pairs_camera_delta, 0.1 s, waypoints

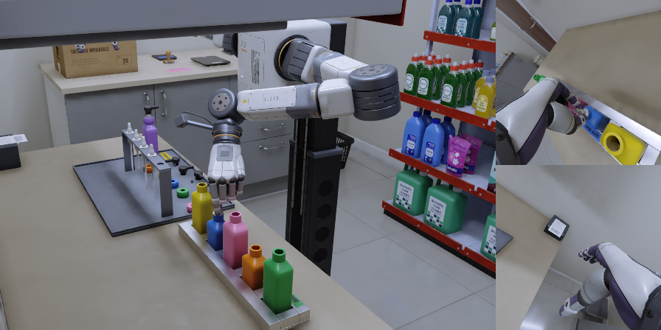R -503 -395 1717, -1 92 39, -90 16 -40, 96, tips 15 -12 123, 21 106 124, 4 106 125, -13 107 122, -28 104 102. L -64 92 1109, -2 93 36, 0 -36 93, 1, tips 15 -35 124, 16 -58 125, 7 -45 63, -10 -43 56, -22 -42 51. Base. Camera 640, 1 -92 -39

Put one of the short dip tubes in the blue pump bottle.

R: position x=+0 y=+0 z=-1 thumb thumb_x=+0 thumb_y=+0 thumb_z=+0 | L: position x=+0 y=-2 z=-1 grip=-1 thumb thumb_x=+0 thumb_y=+1 thumb_z=+0 index index_x=+0 index_y=-1 index_z=+0 middle middle_x=+0 middle_y=+0 middle_z=+0 ring ring_x=+0 ring_y=+0 ring_z=+0 little little_x=+1 little_y=+1 little_z=+1 | base forward=+0 left=+0 turn_left=+0.0
